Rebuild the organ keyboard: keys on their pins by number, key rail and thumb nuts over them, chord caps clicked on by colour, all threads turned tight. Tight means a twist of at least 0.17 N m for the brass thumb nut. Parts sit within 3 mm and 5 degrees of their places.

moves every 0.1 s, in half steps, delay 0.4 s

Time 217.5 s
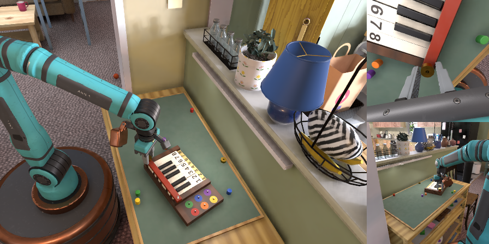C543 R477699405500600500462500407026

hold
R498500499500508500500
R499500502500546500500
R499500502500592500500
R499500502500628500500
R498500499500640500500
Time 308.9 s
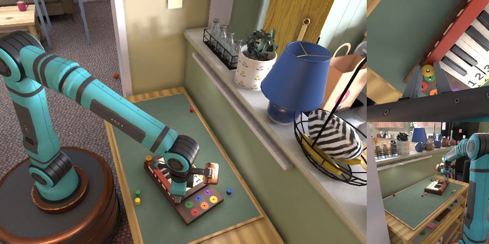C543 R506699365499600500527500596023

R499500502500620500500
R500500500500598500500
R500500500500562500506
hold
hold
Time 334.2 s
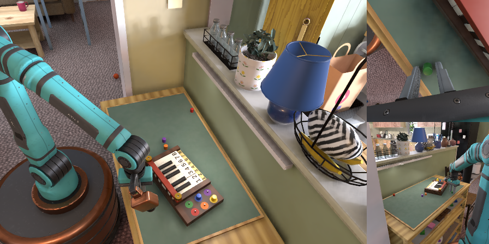C543 R470712374500600500599500511029

R499502502
hold
hold
hold
hold
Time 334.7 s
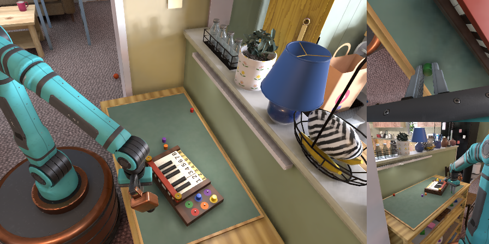C543 R469712374500600500599500511017

R499482502
R499464502
R500454500
R503456499
R519452495500496500500
R541444490500494500500
R575440480500488500500
R603446474500484500500
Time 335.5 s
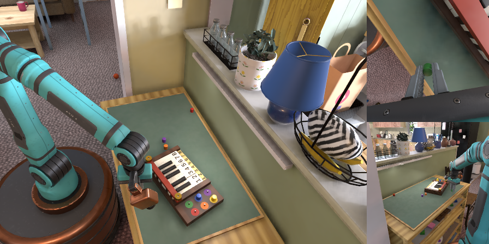C543 R470705374500600500599500511017

R623458467500480500500
R634470465500478500500
R637488464500478500500
R636502466501478498500
R619520470501482498500
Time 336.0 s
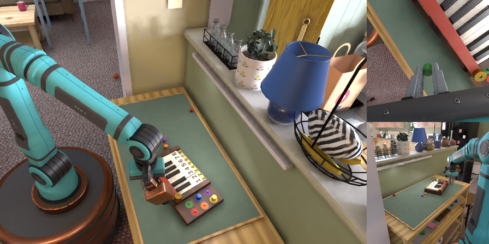C543 R485694370500600500598500520017

R597532475501484498500
R562542484
R530544493
R508538498
R500528500
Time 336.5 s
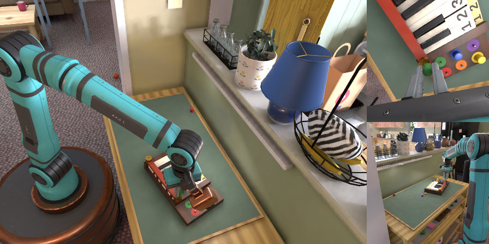C543 R512695364499600501594501534017

R497516501
R499508502
hold
hold
R498506499
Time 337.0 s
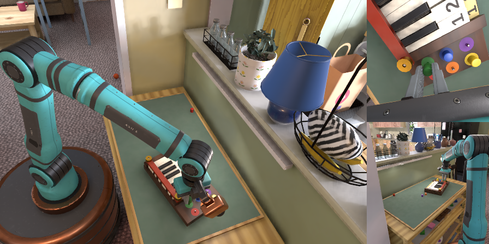C543 R516702363500600501593500536017

R499510497
R499514497
R500514500
R497518501
R497520501
hold
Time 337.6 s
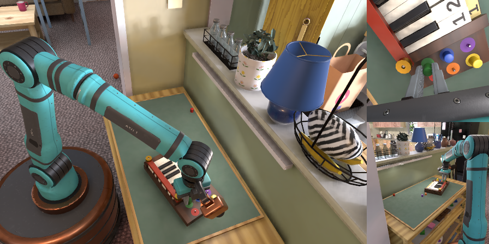C543 R516703362500600501593500536017

hold
hold
R500514500
R499522502
R499530502
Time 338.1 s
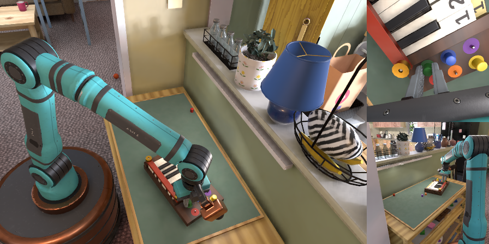C543 R516706362500600501593500536017

R500538500
R500544500
R498548499
R498548499
hold
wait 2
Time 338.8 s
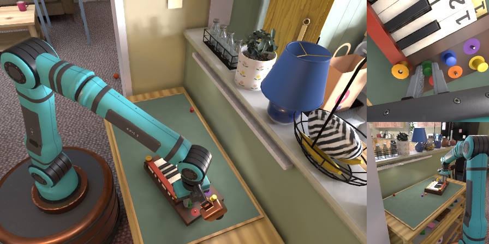C543 R516706362500600501593500536017

hold
R500534500
R498522499
R498510499
R498498499
R498496499
hold
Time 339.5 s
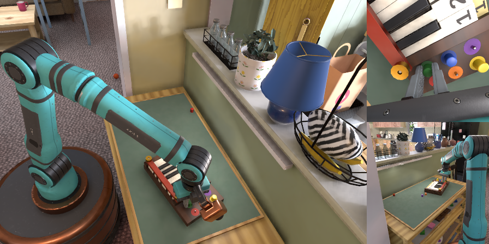C543 R516707362500600501593500536017

hold
R498498499
R500500500498500499510
R500500500498500499507
hold
R497502501
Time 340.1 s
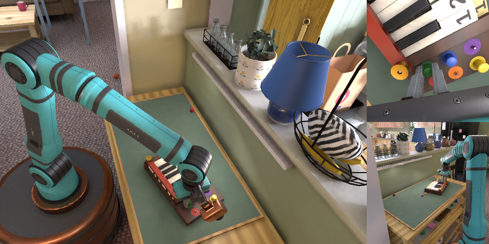C543 R516707362500600501593500536017

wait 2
R499480502
R499464502
R499454502
R496460502
R496458510
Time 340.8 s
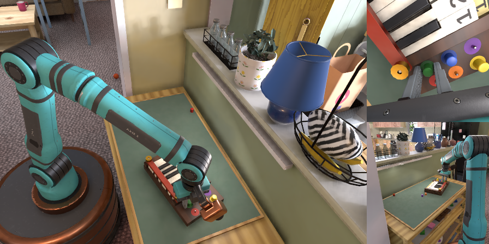C543 R516707362500600500593500536024

R492450521
R483444551
R472446581500500500505
R463458611
R456468626
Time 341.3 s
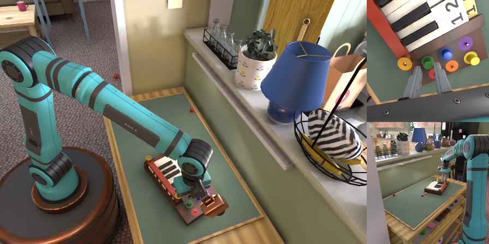C543 R516698363500600500593500536024

R455480634
R453490638
R453500638
R453510638
R453520638
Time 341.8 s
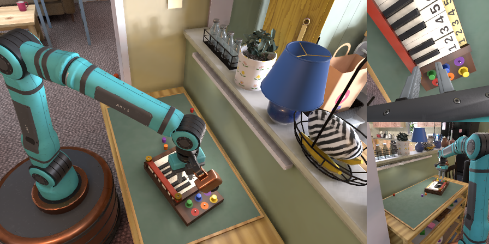C543 R510688382500600500593500536029

R454528636502498501500
R456538630
R459548618
R468556591
R479558562
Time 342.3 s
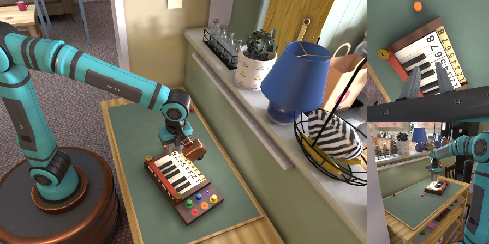C543 R500689410500600499593500536029

R489552533
R495540516
R498522503
hold
hold
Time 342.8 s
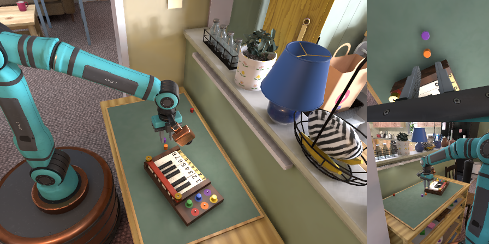C543 R493699431500600500593500537029

hold
R497514501
R497528501
R497538501
R498538499
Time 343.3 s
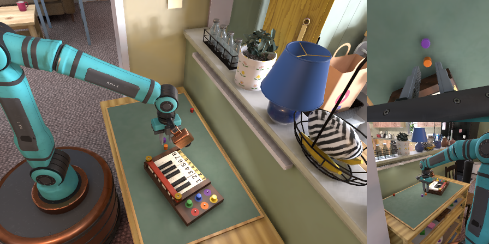C543 R493703432500600500593500537029

R498534499
R498532499
R497522501
hold
hold
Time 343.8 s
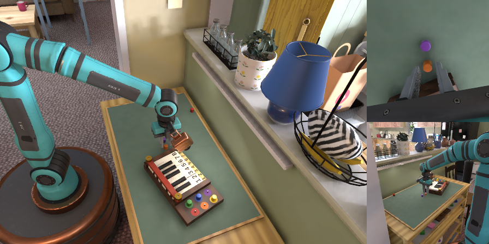C543 R492709432499600500593500537029

hold
R498500499500500500471
hold
hold
hold
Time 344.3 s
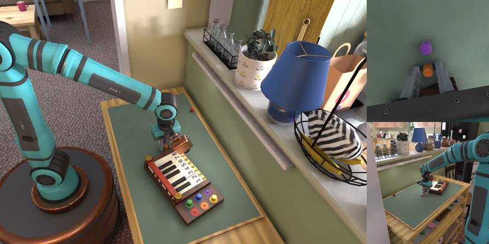C543 R492712432500600500593500537029

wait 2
R500482500
R500464500
R499456497
R502460492
R513460471
R528454447
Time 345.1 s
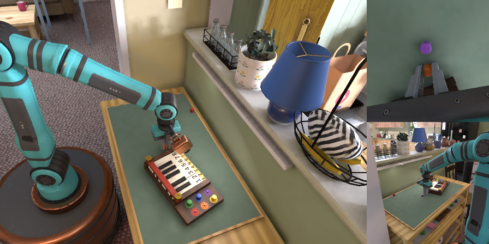C543 R492711431499600500593501537017

R542450416
R552454396
R560462379
R563470374
R564476373
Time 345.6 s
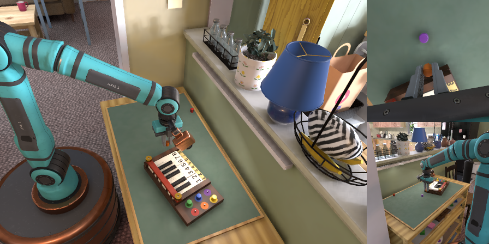C543 R495701426499600501593500537017

R565484371
R566490372
R566498372
R566506372
R564514373
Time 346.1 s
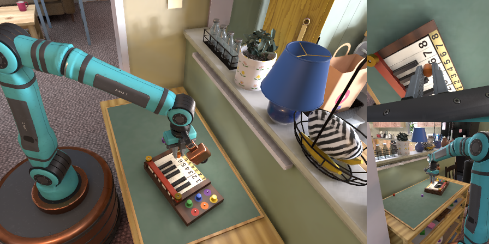C543 R509693401499600501593500537017

R559524381
R552532396
R539538425
R524540454
R510534480
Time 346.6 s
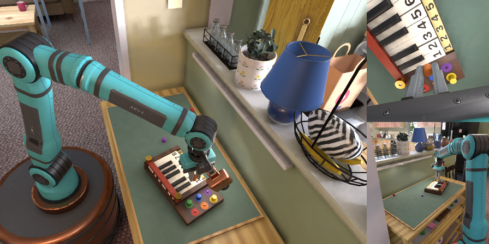C543 R523694375499600501593500537017

R501524494
R500514500
hold
hold
hold
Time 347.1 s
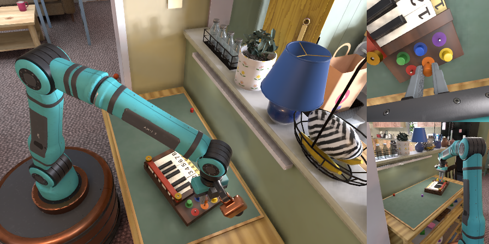C543 R530701362499600500593500537017

R497506501
R497510501
R499514502
R499514502
R499518502
R497520501
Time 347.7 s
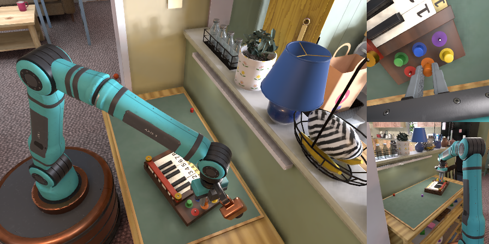C543 R530702362499600500593500537017

hold
hold
hold
R499514502
R499522502
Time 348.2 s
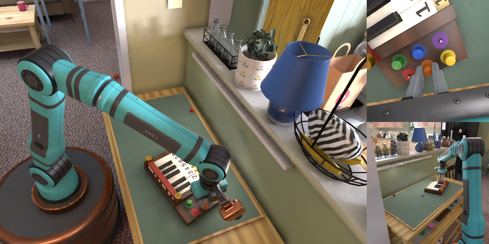C543 R530706362499600500593501537017

R499530502
R499538502
R499544502
R499550502
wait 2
R499546502
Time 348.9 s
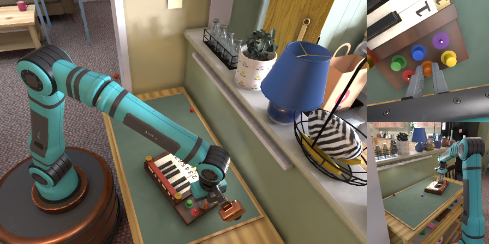C543 R530706362500600500593500537017

hold
hold
R499534502
R499522502
R499510502
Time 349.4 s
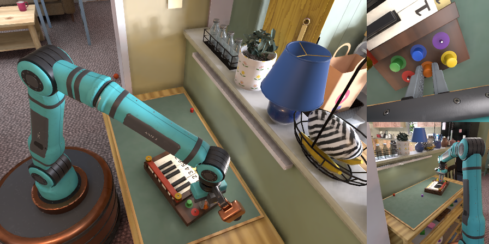C543 R530707362500600500593500537017

R499498502
R499496502
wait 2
R499498502
R499500502500500500510
R499500502500500500507
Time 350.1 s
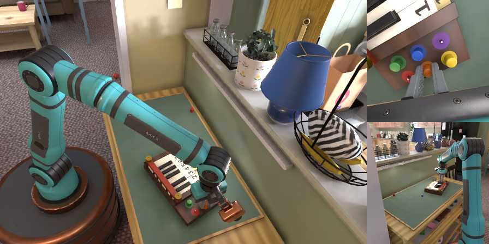C543 R530707362499600500593501537017

hold
hold
hold
hold
R497482501
R497464501
